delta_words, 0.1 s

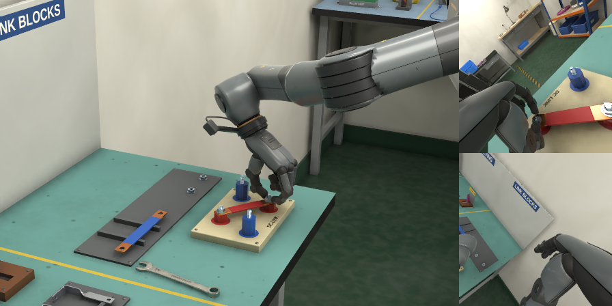R 102 266 1653, 0 100 0, -100 0 9, 96, tips 17 -13 122, 29 106 124, 6 107 125, -18 107 121. L 97 683 1380, -1 100 0, -82 0 57, 5, tips 17 -31 108, 25 -62 109, 6 -44 74, -13 -40 66. Camera 719, 1 39 92, 100 -2 0

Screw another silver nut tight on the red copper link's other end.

R tipaway 0 L right 0 ccw 8 close 1t500500500i500499500m500500500r500500500
